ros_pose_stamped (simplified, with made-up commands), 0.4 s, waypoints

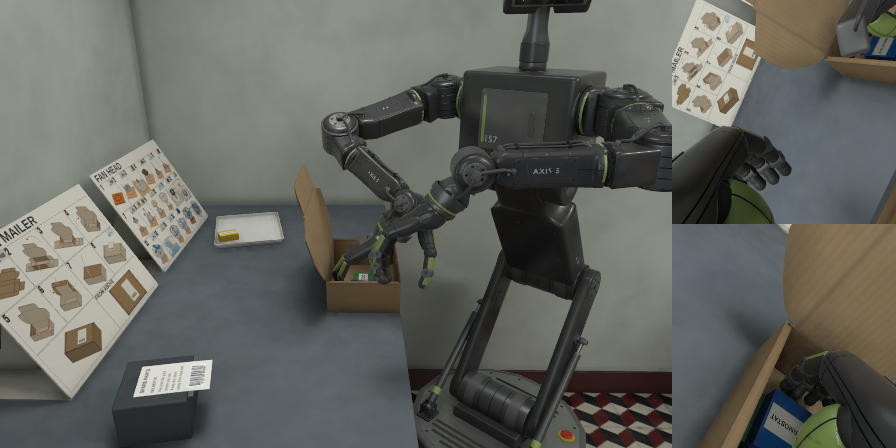R 468 -135 33, 0 0 -100, 67 -74 0, 73, tips 15 3 124, 21 90 125, 4 90 125, -13 91 122, -28 91 108. L 592 82 183, 25 14 -96, -34 94 5, 50, tips 15 -14 124, 21 -79 125, 4 -79 125, -12 -80 121, -27 -82 109. Base. Camera 1247 587 605, -65 -67 -36, -71 70 -2
right_pose: {position: {x: 0.4679, y: -0.1349, z: 0.0333}, orientation: {x: -0.933, y: -0.361, z: 0.002, w: 0.002}}
right_gripper: {position: 0.0727}
right_thumb: {thumb_x: 0.0153, thumb_y: 0.0027, thumb_z: 0.1245}
right_index: {index_x: 0.0211, index_y: 0.0904, index_z: 0.1252}
right_middle: {middle_x: 0.0040, middle_y: 0.0904, middle_z: 0.1250}
right_ring: {ring_x: -0.0127, ring_y: 0.0905, ring_z: 0.1216}
right_little: {little_x: -0.0278, little_y: 0.0913, little_z: 0.1085}
left_pose: {position: {x: 0.5922, y: 0.0825, z: 0.1827}, orientation: {x: -0.165, y: 0.976, z: 0.049, w: 0.134}}
left_gripper: {position: 0.0504}
left_thumb: {thumb_x: 0.0153, thumb_y: -0.0138, thumb_z: 0.1243}
left_index: {index_x: 0.0209, index_y: -0.0791, index_z: 0.1254}
left_middle: {middle_x: 0.0035, middle_y: -0.0791, middle_z: 0.1255}
left_ring: {ring_x: -0.0123, ring_y: -0.0796, ring_z: 0.1214}
left_little: {little_x: -0.0274, little_y: -0.0821, little_z: 0.1089}
base: {forward: 0.0000, left: 0.0000, turn_left: 0.000}

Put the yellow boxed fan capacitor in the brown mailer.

right_pose: {position: {x: 0.4580, y: -0.1261, z: 0.0968}, orientation: {x: -0.933, y: -0.359, z: 0.003, w: 0.004}}
right_gripper: {position: 0.0728}
right_thumb: {thumb_x: 0.0154, thumb_y: 0.0026, thumb_z: 0.1244}
right_index: {index_x: 0.0211, index_y: 0.0909, index_z: 0.1252}
right_middle: {middle_x: 0.0041, middle_y: 0.0909, middle_z: 0.1250}
right_ring: {ring_x: -0.0127, ring_y: 0.0907, ring_z: 0.1216}
right_little: {little_x: -0.0278, little_y: 0.0920, little_z: 0.1083}
left_pose: {position: {x: 0.5923, y: 0.0824, z: 0.1826}, orientation: {x: -0.165, y: 0.976, z: 0.049, w: 0.134}}
left_gripper: {position: 0.0497}
left_thumb: {thumb_x: 0.0154, thumb_y: -0.0135, thumb_z: 0.1244}
left_index: {index_x: 0.0209, index_y: -0.0788, index_z: 0.1256}
left_middle: {middle_x: 0.0036, middle_y: -0.0792, middle_z: 0.1254}
base: {forward: 0.0001, left: -0.0002, turn_left: 0.000}
